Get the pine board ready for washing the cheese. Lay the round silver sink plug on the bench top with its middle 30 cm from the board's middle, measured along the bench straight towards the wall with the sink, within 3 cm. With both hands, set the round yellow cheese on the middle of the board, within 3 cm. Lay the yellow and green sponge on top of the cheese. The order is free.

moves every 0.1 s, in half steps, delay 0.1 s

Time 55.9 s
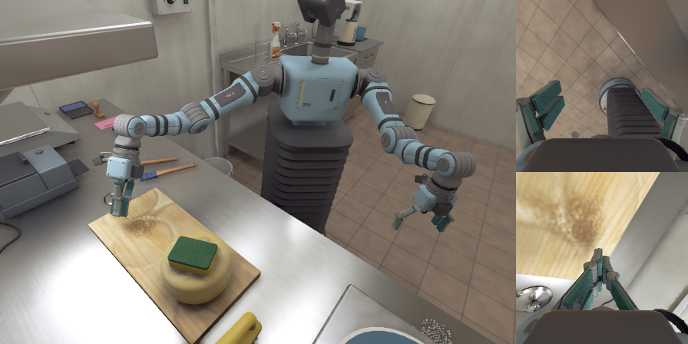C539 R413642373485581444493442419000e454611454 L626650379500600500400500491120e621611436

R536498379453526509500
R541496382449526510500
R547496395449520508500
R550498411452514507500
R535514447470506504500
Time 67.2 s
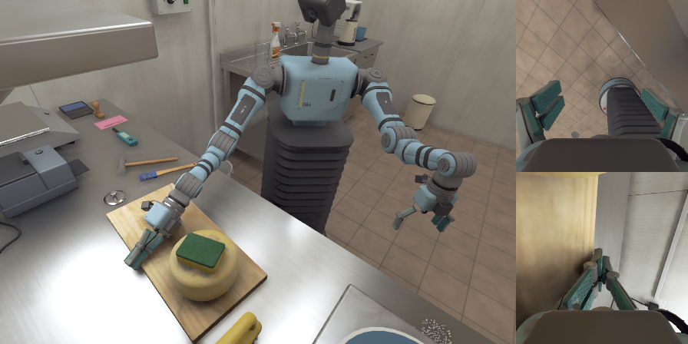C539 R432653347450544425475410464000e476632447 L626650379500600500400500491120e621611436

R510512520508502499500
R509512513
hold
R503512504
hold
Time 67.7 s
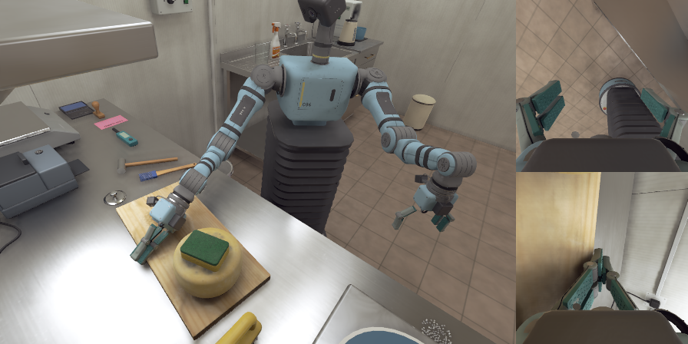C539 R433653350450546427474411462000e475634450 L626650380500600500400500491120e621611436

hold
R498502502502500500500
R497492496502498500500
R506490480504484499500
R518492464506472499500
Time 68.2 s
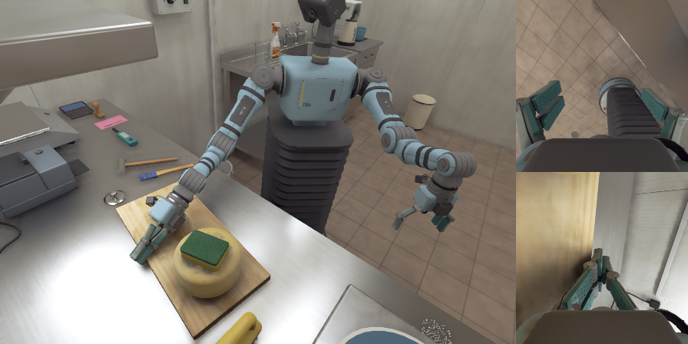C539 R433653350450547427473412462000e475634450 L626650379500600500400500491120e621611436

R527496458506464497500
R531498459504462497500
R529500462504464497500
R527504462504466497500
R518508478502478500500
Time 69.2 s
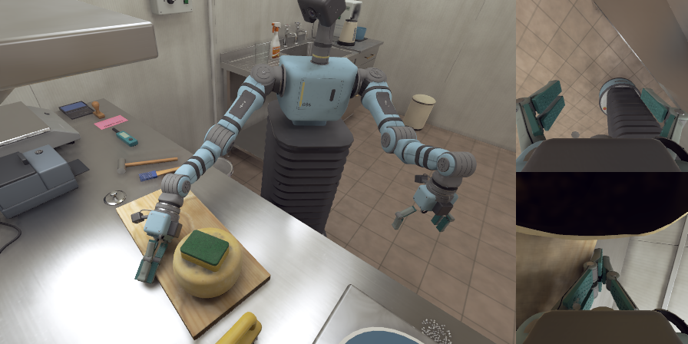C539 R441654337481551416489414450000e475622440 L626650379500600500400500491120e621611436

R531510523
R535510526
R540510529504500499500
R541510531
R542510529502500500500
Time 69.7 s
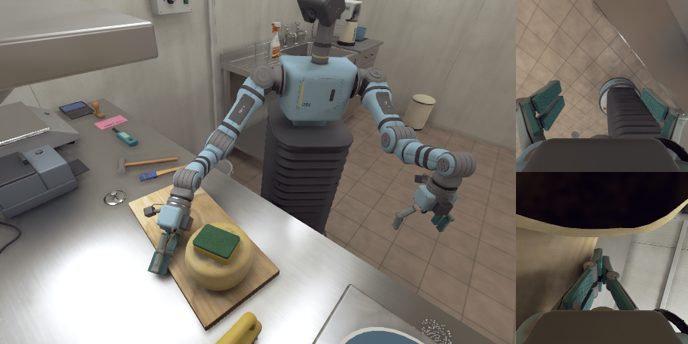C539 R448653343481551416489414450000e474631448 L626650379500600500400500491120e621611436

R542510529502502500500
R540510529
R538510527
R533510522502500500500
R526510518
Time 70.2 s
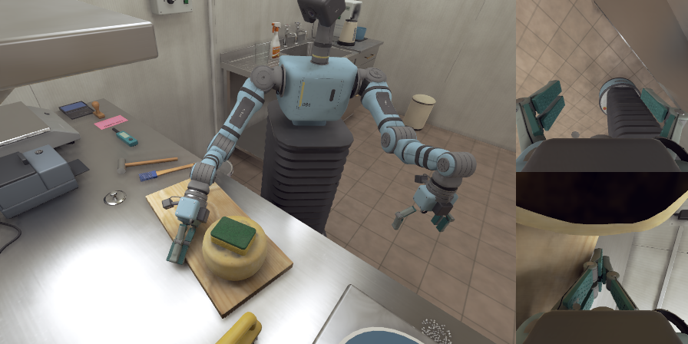C539 R457653350479551417488414450000e474639456 L626650379500600500400500491120e621611436

R516510511502500500500
hold
R506510501
hold
R509510502
R516510509504500499500
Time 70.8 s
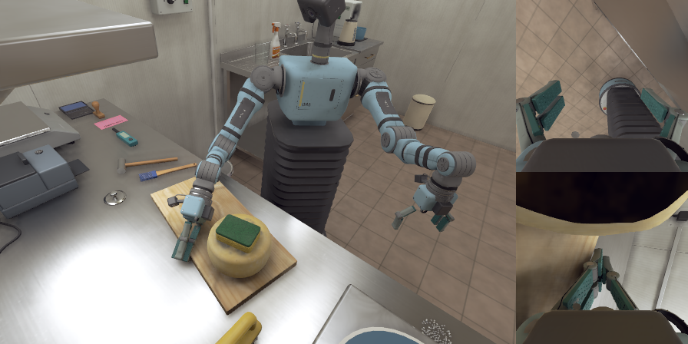C539 R459653352479551417487414451000e475641457 L626650380500600500400500491120e621611436

R526510519504502499500
R537510523
R545510524502498500500
R552510517502494500500
R555510510502490500500
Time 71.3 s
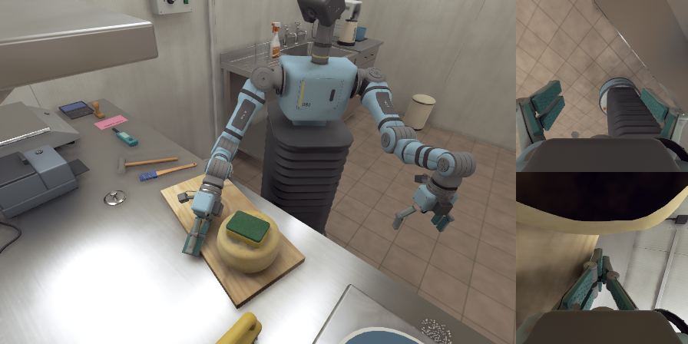C539 R465653356478551417487414451000e477645460 L626650380500600500400500491120e621611436

R558510503502488500500
R559510499502488500500
R560510497502486500500
R560510497502486500500
R560510497502486500500
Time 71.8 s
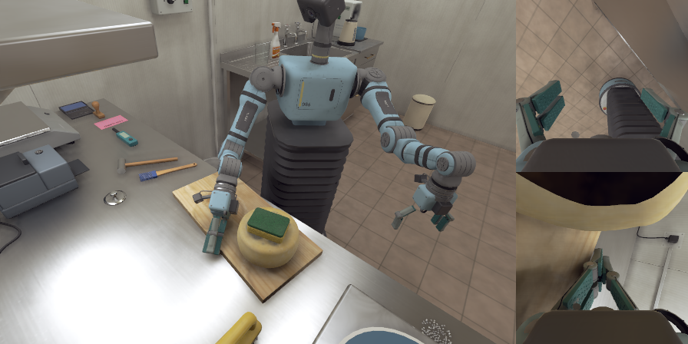C539 R478653357485551415491414450000e483648461 L625650380500600500400500491120e621611436

R560510497502486500500 L502502498
R560510497502486500500
R561510499502486500500
R499502496500500500500
hold
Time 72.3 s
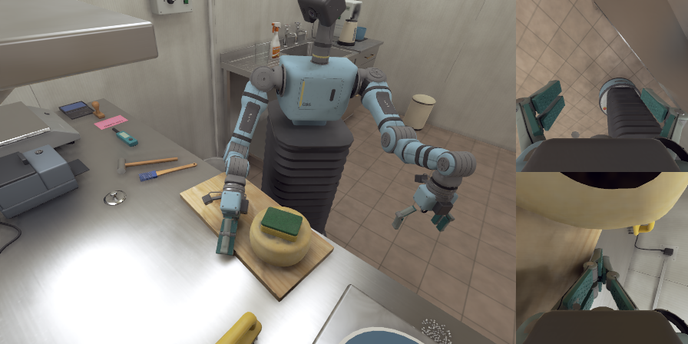C539 R487653357491551414495414449000e487650460 L626650380500600500400500491120e621611436

hold
R502502498
L500502498
R502504498 L502500498
Re501492504 L502492498e500490500
R502506498e503484507 L499482496e500480500
R500504498e504478509 L500472498e500470500
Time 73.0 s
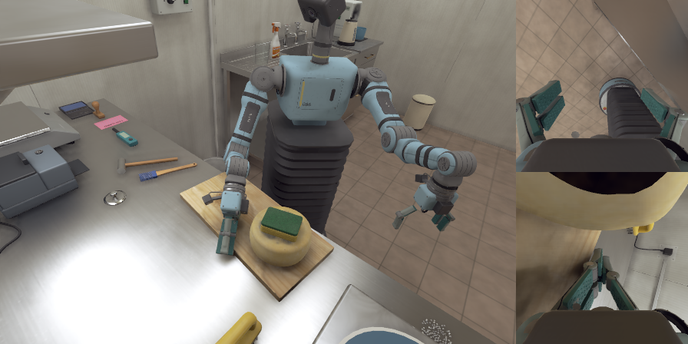C539 R487653357491551414495414450000e488649461 L626650380500600500400500491120e621610436

Re504476509 L500470502e500468500
Re504474509 L500468502e500468500
R500500502e503476507 L500472500e500472500
Re503482506 L500480500e500478500
L500490500
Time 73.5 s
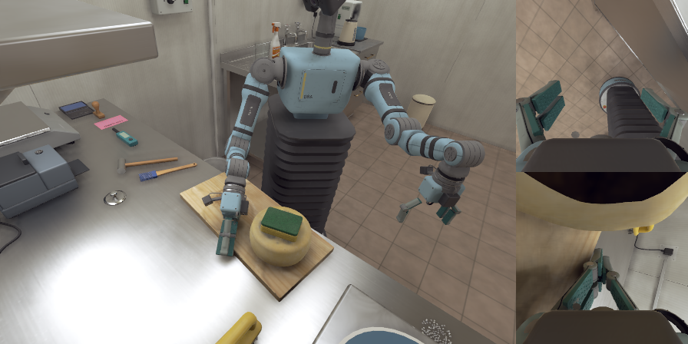C539 R487653357491551414495414450000e489643463 L626641379500600500400500491120e621602436

hold
hold
R500500502
hold
hold
R500502502502502500500
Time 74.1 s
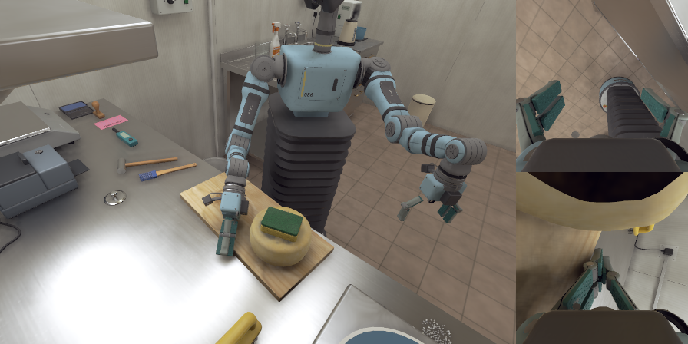C539 R487653357491551414495414450000e489642463 L626640379500600500400500491120e621601436

R499502504502506500500
R499504506502508500500
R501506506502508500500
R505508507502506500500
R514508508502504500500
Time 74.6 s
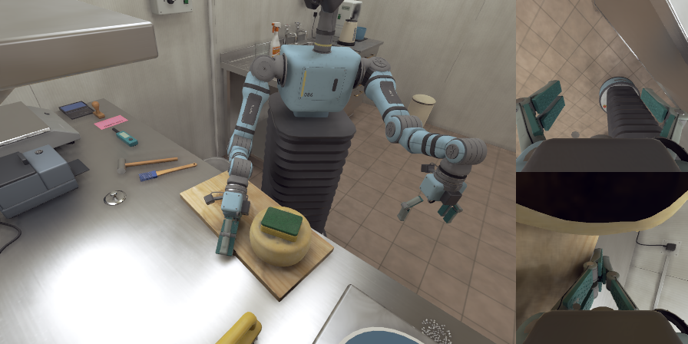C539 R487654357486551415492414449000e491643463 L626640379500600500400500491120e621601436

R524508508
R536508507502498500500
R542508506502494502500 L502500500
R548508505
R545508504502494500500 L504502499
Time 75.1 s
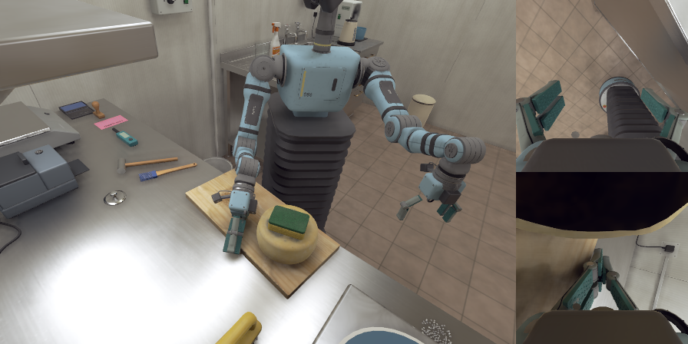C539 R493653359486551415492414449000e496644464 L625640380500600500400500491120e621601436

R541508502502494500500 L504502499
R529508501502494500500 L502502498
hold
R504498501498502500500
R501484504494506501500
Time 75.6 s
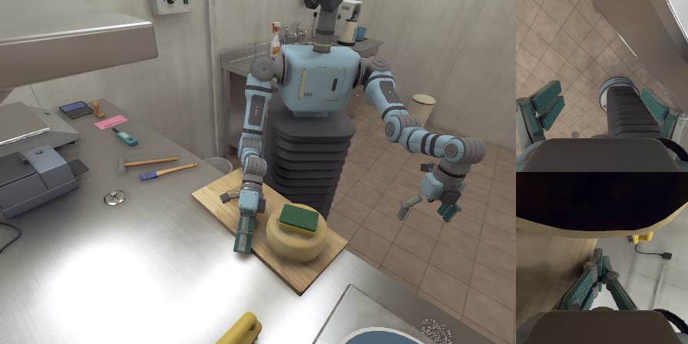C539 R499653359489551415494414449000e500645464 L626640380500600500400500491120e621601436

R499458515490510502500
R493436530488512502500
R493446528490510502500 L501498504
R494474513 L498498502
hold
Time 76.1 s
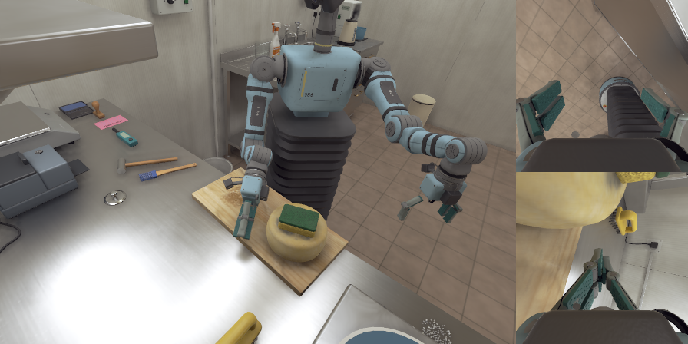C539 R498644364482545412491411456000e503647467 L626640379500600500400500491120e621601436

R498500498
R502500500500500500540 L502500500500500500460
R512488508500500500540 L490500502501492506460
R524470518500500498540 L474502503505482515460
R514460532497492486540 L456502504509470527462
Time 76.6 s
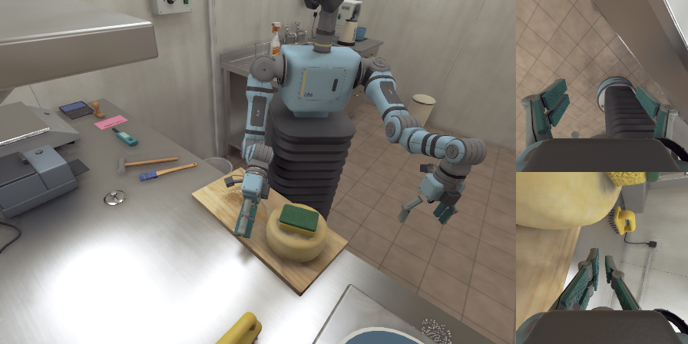C539 R499641365481544412491410456019e504647467 L624640379497600501401497488100e621601436

R496462542496482468540 L440502505513458534500
R484472542503484451540 L427498504514452540500
R482480532517496438540 L421498501516450542500
R483488519526510434537 L423498500519448545500
R486494511531520439500 L431500499521450545500
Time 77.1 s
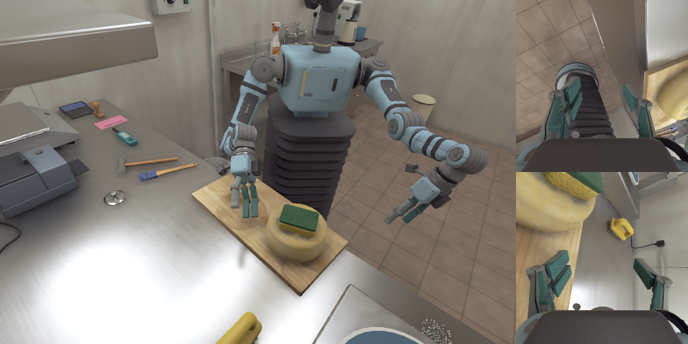C539 R498634374505551414460422452112e483643469 L607641380464593506419472449070e622598436

R487496507534528443500 L435500498523450547500
R484496503534532445500 L434500496525454548500
R484498501535536447500 L432500497528456550500
R484500501535538449500 L432498497530456549500
R488500500533538451500 L434498494529456547500
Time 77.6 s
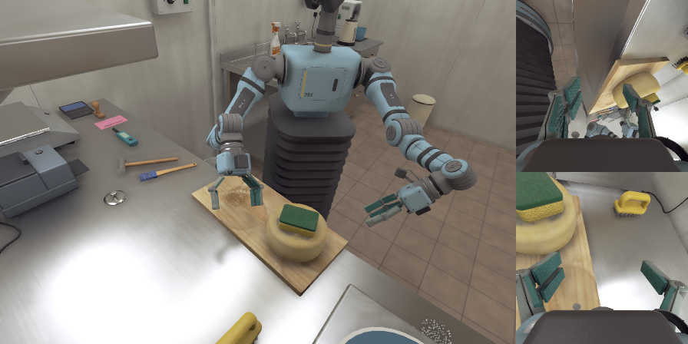C539 R494633375515569429417470453120e473633461 L589641379428570501463464415070e623604438

R492498500533540451500 L433498492531456547500
R494498501534542453500 L433496490531456547500
R498498500534542455500 L433494490531458547500
R502500498535542457500 L440496493531462545500
R504500497536542456500 L448500496528466541500
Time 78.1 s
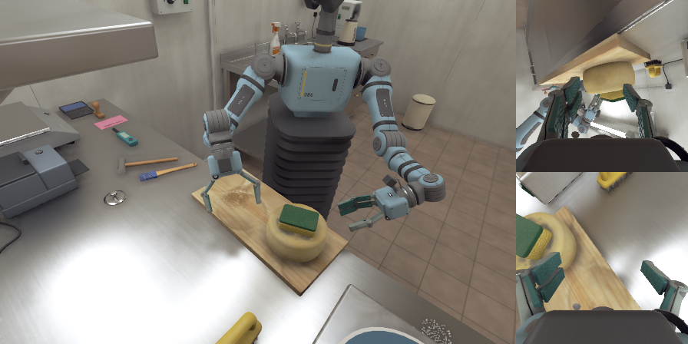C539 R492633375525580446403522488120e472625453 L571640377409538485510486402070e620620445

R508500499536544456500 L465512497518474529500
R512500498538544456500 L484528499507488515500
R516500497538542456500 L496528501
R518500497539540458500
R522502496541540460500
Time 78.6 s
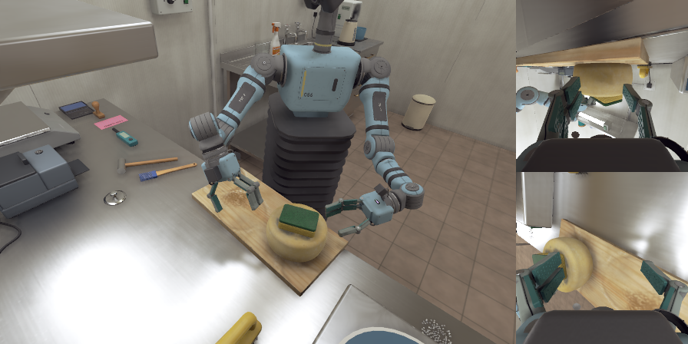C539 R495633374541583463424554537120e474619446 L565644377406524475526500403070e616628451

R524502497543540459500
R526504497544540461500
R526504497545538461500
R529506494547538460500
R529508494548538462500
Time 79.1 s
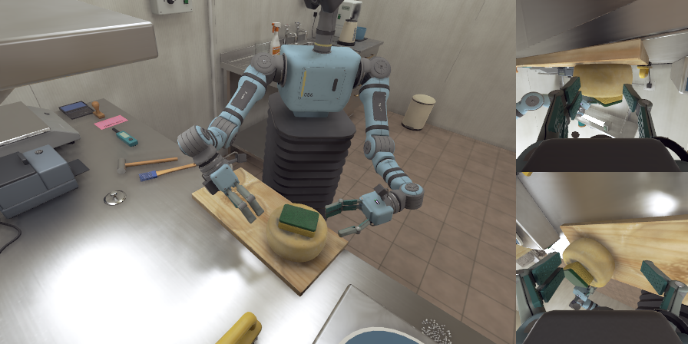C539 R502634373561576478467549581120e477614441 L565644377406524475526500403070e616628451

R531512494548536464500
R531514494549536466500
R529520494549534466500
R526526495545532469500
R517532495531524480500
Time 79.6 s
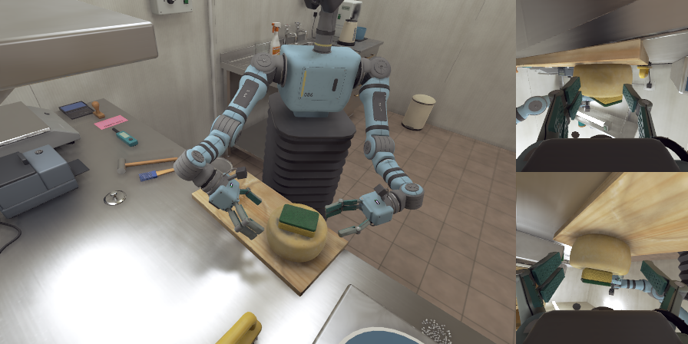C539 R510639372578561487507511599120e481610437 L565644377406524475526500403070e616628451

R507536497515512491500
R502528500
hold
R500502500
R500500500
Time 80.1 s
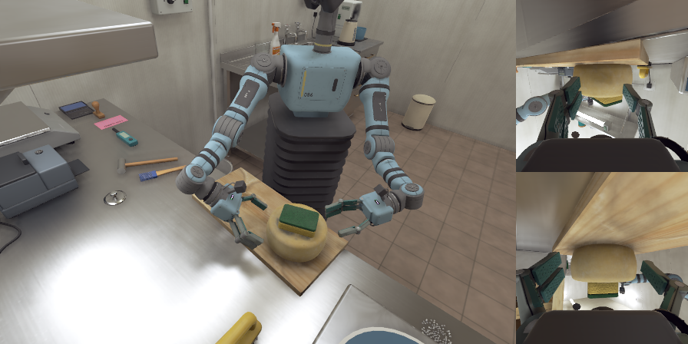C539 R512645371581557487516500599120e483610436 L565644377406524475526500403070e616628451

hold
R506506499 L494506499
R516514499 L483514497
R522520498500500502500 L477518494502498500500
R524520496 L475520495
R522516498 L477514494
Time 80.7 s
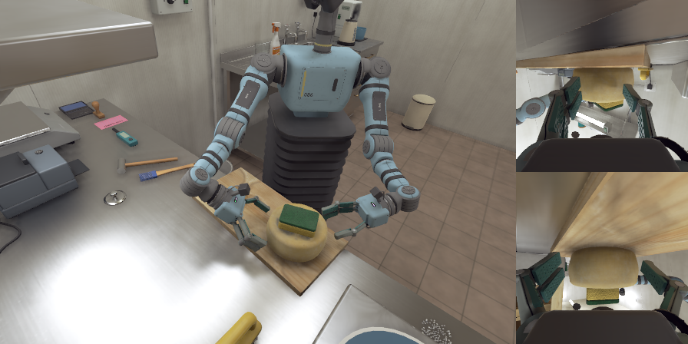C539 R515648371581557487516500599120e484612436 L562647376406524475526500403070e614627450

R522510498 L478508494
R516504499 L483504497500500500500
R513500502 L487502498
R513498502 L487500496
R513500502 L483500495
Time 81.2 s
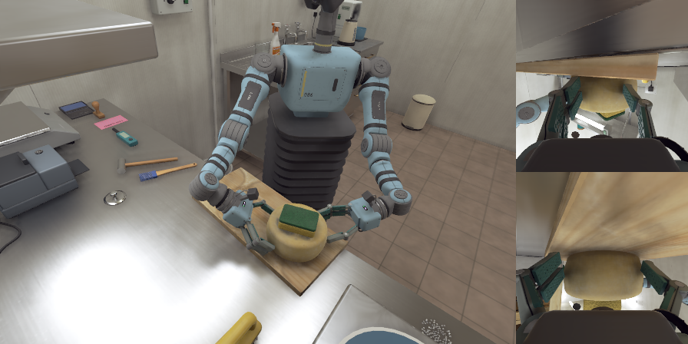C539 R519650370580558487516500599120e487614436 L557649375406524475526500403071e611625449

R515500503 L481500496
R517500505 L479500496
L479500496500498500497
R517500505
hold
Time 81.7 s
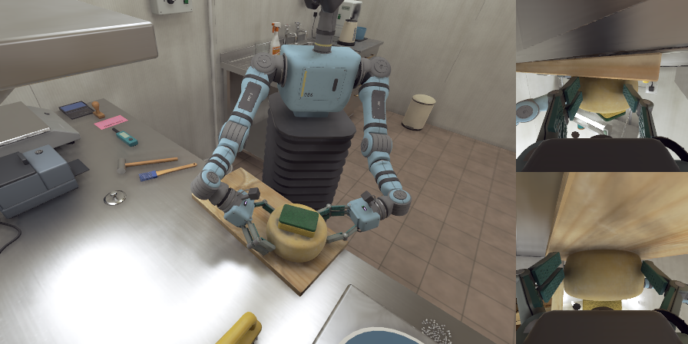C539 R520650370580558486518499598120e487615437 L557649375406523475526500403072e611625448

hold
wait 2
R517490505 L479488496
R517478505 L479478496
R512468510498496498500 L473466499500500498500
R508466521496498499500 L469466508500502500500
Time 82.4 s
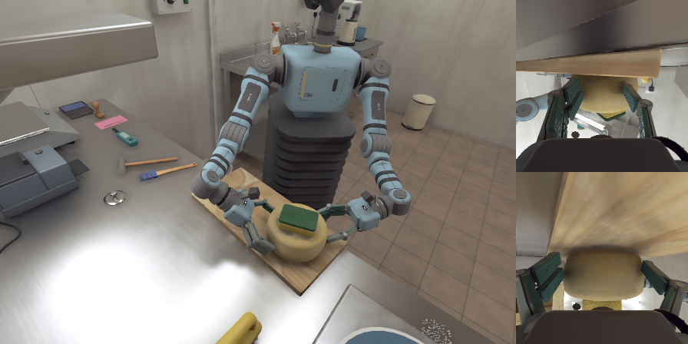C539 R520649370580558486518499598120e487616437 L556648374406524475525501403071e611626449

R499474537496502499500 L461472520498508502500
R489484549496506499500 L452482525498512502500
R483492552496508499500 L444488529500512500500
R481494550495506497500 L444490529500512500500
R483494550495506497500 L443490531500514502500
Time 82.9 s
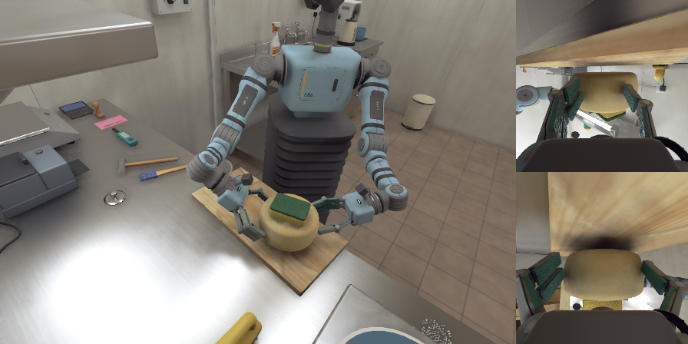C539 R514645377578559478528499596120e478625448 L550644379405525483517500402072e608625449

R485494552498506498500 L445492531502514502500
R485492552498506498500 L445490531502514502500
R485494550496506499500 L445492533500514502500
R487498547496504501500 L445496531500512502500
R491502540496502501500 L450500528500510502500
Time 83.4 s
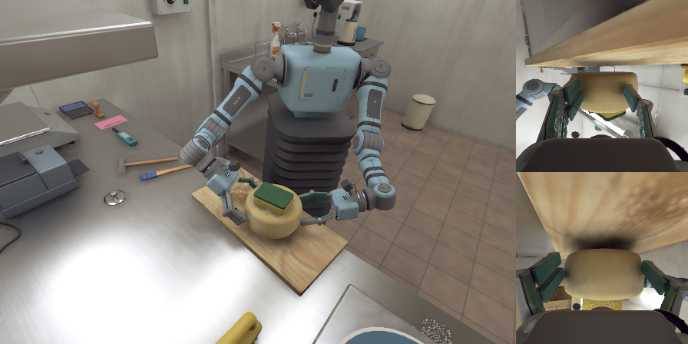C539 R504645389574558468540499591120e462628466 L541644386403525496504500400071e603623448

R501510528496498499500 L461508520502508502500
R511516516 L472514513502504502500
R518516507498494500500 L479514508
R519514504 L481512506
R519506504 L481504506
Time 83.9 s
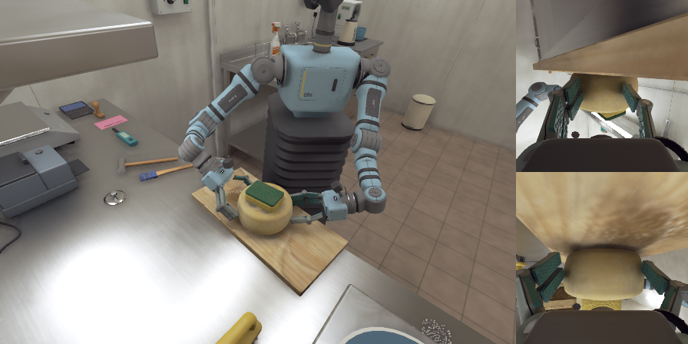C539 R500649395573558464545499589120e456626475 L536648389403525501499500400071e601621447

R519502504498492500500
R519502504
hold
R517502505 L485500505502500500518
R506500509 L499498504
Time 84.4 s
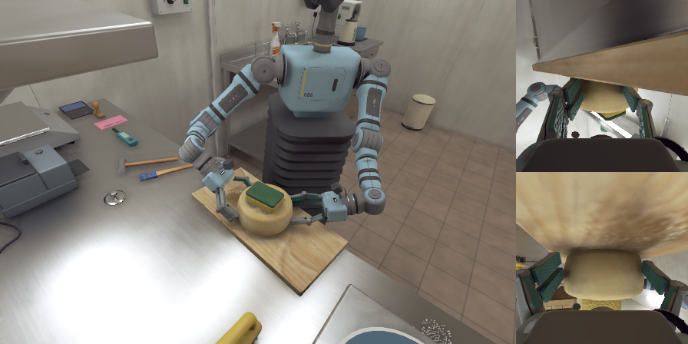C539 R500650395573558463545499589120e456627475 L536649389403524501499500400071e601621447

R495496515 L521496504
R479492518 L551490502500500498500
R473490517 L568484503500496498500
R470492516 L577474508502490498500
R474494513 L582464515501484496500
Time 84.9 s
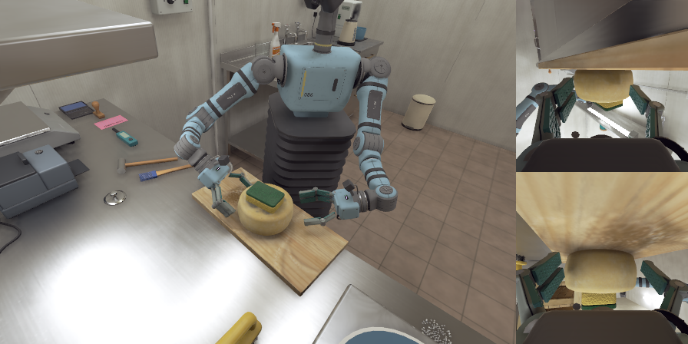C539 R496648398574558465542500591120e453623478 L547646390403525499502500400090e605626450

R483496507 L585458518501482496500
L588454522501480496500
L588454522501480496500
L587456520501482496500
L587456518501482496500
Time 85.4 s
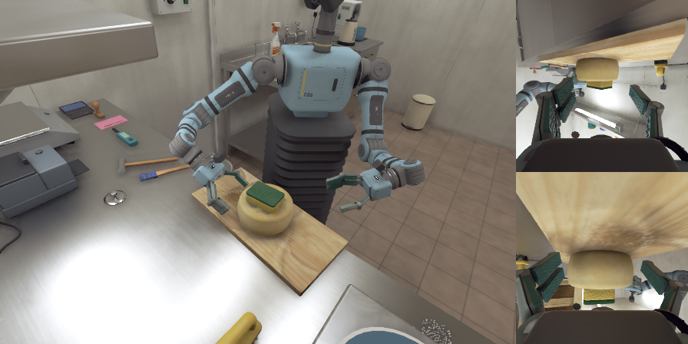C539 R493648400574558466542500591120e450620479 L569635395407531481521500402090e616638461

L577458518501484496500
L562466515502486498500
L543476510500492500500
L522488506500496500500
L509496502
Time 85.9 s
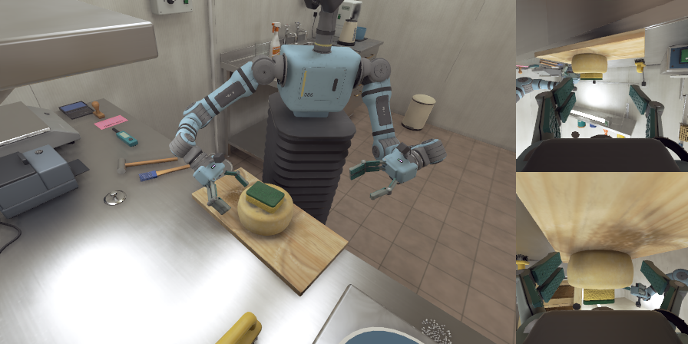C539 R493648400574558466542500591120e450620479 L586626398411534469533500406090e632639466

hold
hold
R500478500500500500460
R501456506498498502460
R504442532494484513460
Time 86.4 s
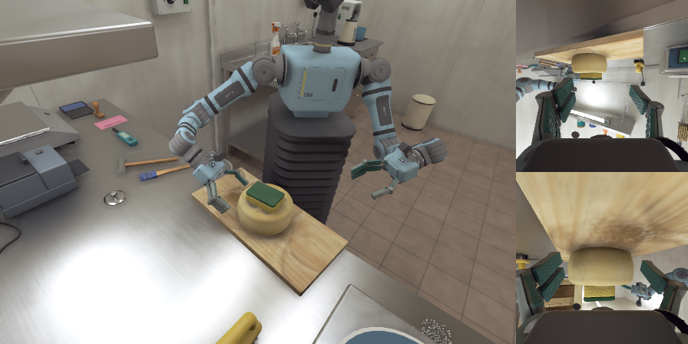C539 R493645400574558465542500591115e449619479 L586626398411534469533501406090e634639467

R514442561488470523460
R535458579483458519460
R561478584480452512460
R581496574476454503460
R593512560468458494467
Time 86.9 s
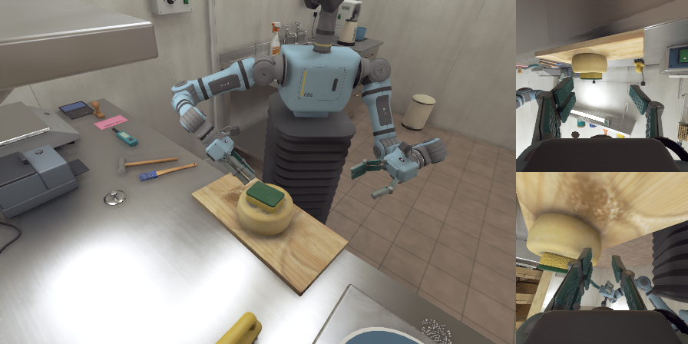C539 R502635416573565479512519598023e440602484 L586626399411534469533501406090e634639467

R601522538457464488500
R603526519448470485500
R597524498441480489500
R594522482434488496500
R587518465434498504500
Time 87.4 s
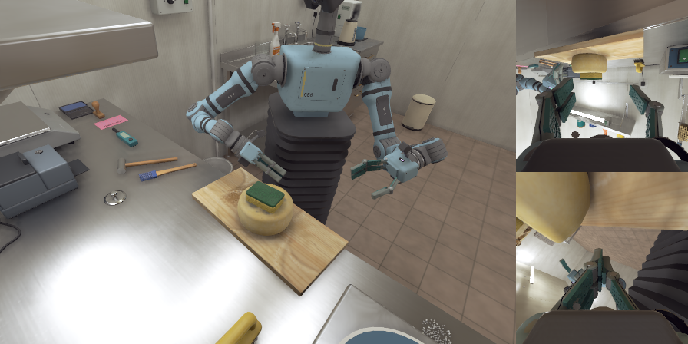C539 R528641422583549473491559580000e451624488 L586626398411534469533501406090e634639467

R577512455435506512500
R561508446439514524500 L500500500
R546506442447522532500
R528512444458526536500
R512518455470526536500
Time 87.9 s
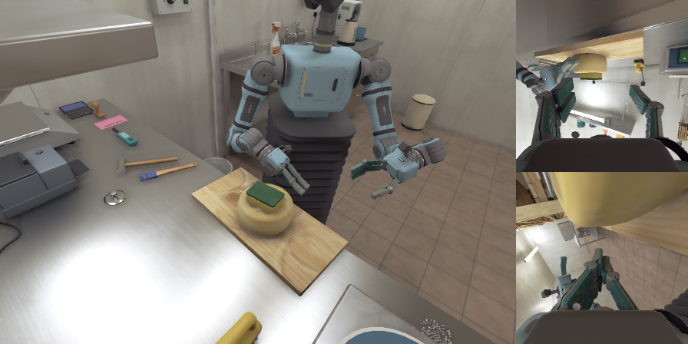C539 R544644409570541442481590540000e487650492 L586626398411534469533501406090e633639467

R503528475484518525500
R500534492
R498524500
hold
hold
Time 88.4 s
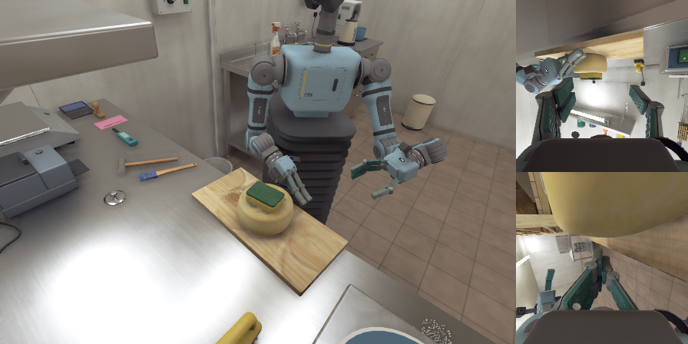C539 R545650404558544431472590534000e506654496 L586626399411534469533501406090e633639467

hold
R502512500
R502526498498500500500
R495526495
R486516492500502502500
